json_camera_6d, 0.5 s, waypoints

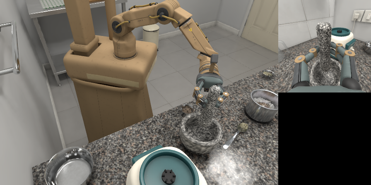R 200 29 525, -20 72 -67, -98 -13 16, 20, tips 0 -17 122, 10 17 122, -10 17 122. Camera 574, -2 -75 -66
{"arm": {"position": [0.200, 0.029, 0.525], "rotation": [-0.029, -0.687, -0.726, -0.979, -0.127, 0.159], "gripper": 0.020, "thumb": [0.000, -0.017, 0.122], "index": [0.010, 0.017, 0.122], "middle": [-0.010, 0.017, 0.122]}}

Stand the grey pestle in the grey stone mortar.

{"arm": {"position": [0.199, 0.071, 0.563], "rotation": [-0.021, -0.686, -0.728, -0.977, -0.140, 0.160], "gripper": 0.005, "thumb": [0.000, 0.008, 0.109], "index": [0.010, -0.004, 0.114], "middle": [-0.010, -0.006, 0.112]}}
